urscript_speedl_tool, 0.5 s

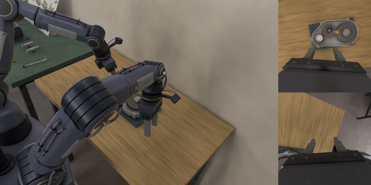R 86 643 507, 7 95 -29, -41 -24 -88, 64. L -86 630 805, 25 95 20, 52 4 -85, 60. Base. Camera 814, 4 68 74, 100 -6 0

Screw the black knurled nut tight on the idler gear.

speedl(in_tool([0.000, -0.001, 0.000, 0.00, 0.00, 0.00]), a=5) # right
rq_move(108) # right
speedl(in_tool([-0.003, 0.000, -0.001, 0.00, 0.00, 0.00]), a=5) # left
rq_move(116) # left
set_base([0.000, 0.000, 0.000])
